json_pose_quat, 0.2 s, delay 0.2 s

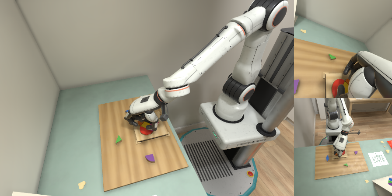R 577 84 46, 1 1 -100, 88 -48 0, 22, tips 24 36 155, 24 97 156, 9 62 104, -14 57 91, -31 57 82. Base. Camera 619 557 649, -11 -74 -66, -98 18 -3
{"arm": {"position": [0.577, 0.084, 0.046], "rotation": [0.002, -0.861, -0.509, -0.008], "gripper": 0.022, "thumb": [0.024, 0.036, 0.155], "index": [0.024, 0.097, 0.156], "middle": [0.009, 0.062, 0.104], "ring": [-0.014, 0.057, 0.091], "little": [-0.031, 0.057, 0.082]}, "base": [0.000, 0.000, 0.000]}

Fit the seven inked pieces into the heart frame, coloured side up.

{"arm": {"position": [0.573, 0.178, 0.045], "rotation": [0.002, -0.754, -0.657, -0.003], "gripper": 0.021, "thumb": [0.024, 0.036, 0.154], "index": [0.024, 0.096, 0.156], "middle": [0.008, 0.061, 0.105], "ring": [-0.014, 0.057, 0.094], "little": [-0.030, 0.056, 0.084]}}
